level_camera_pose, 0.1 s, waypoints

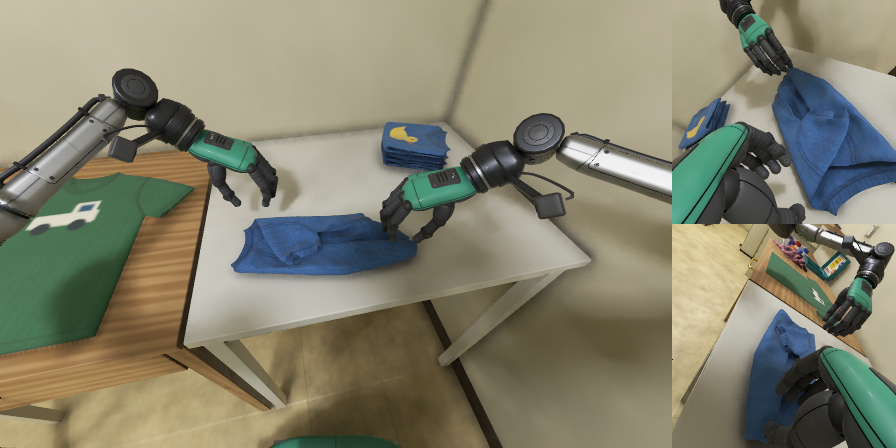R 124 345 289, -17 98 -1, -98 -17 2, 30, tips 15 24 124, 21 69 126, 4 69 125, -12 70 122, -27 71 109. L -164 330 364, 8 100 0, -100 8 -2, 42, tips 14 -18 124, 21 -75 126, 4 -75 126, -13 -76 122, -27 -78 110. Base. Head 0 34. Camera 405, 0 74 67, 100 0 0
R531586322483598499402483502030t500500500i500500500m500500500r500500500l500500500 L459583341508600500400508498042t500500500i500500500m500500500r500500500l500500500 B500500500 E500500

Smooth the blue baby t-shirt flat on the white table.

R530584322483598499402483502039t500494500i500506500m500506500r500506500l500507500 L459583341510600500400510498041 E497500
